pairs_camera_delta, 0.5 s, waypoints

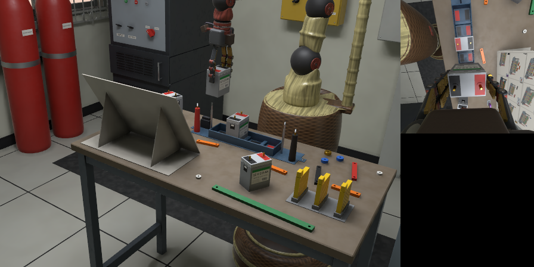R 71 -220 1577, -4 90 43, -60 32 -73, 78. Base. Camera 713, 2 -91 -42

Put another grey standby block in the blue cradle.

position x=+17 y=+95 z=+34 rotation rx=-0.2 ry=-1.9 rz=-2.0 grip=-14 | base forward=+0 left=+0 turn_left=+0.0
